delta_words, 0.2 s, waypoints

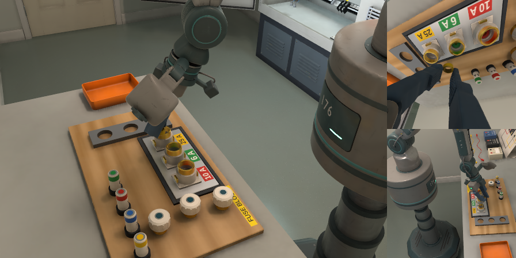R -81 467 624, -40 91 -4, -20 -13 -97, 20. Camera 566, 0 60 80, 100 0 0

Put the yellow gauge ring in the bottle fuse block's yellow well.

R right 1 down 5 away 43 cw 4 close 5
